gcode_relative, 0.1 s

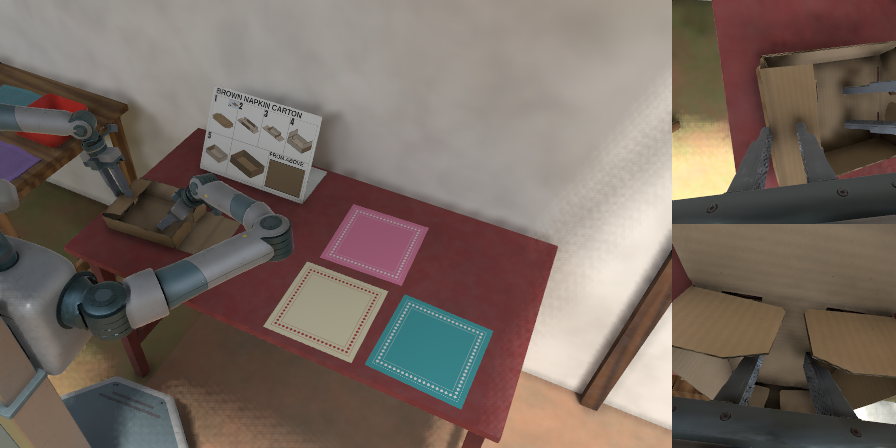R 580 -25 820, 1 65 -76, -100 1 0, 56. L 583 130 880, 1 -27 -96, -1 -96 27, 35. Base. Camera -519 -985 2158, 67 23 -70, 34 -94 2

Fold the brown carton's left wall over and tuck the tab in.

T1 G91 G1 X0.0 Y0.0 Z0.0 A0.0 B0.0 C0.0 S56.5
T2 G91 G1 X-0.2 Y0.0 Z-2.3
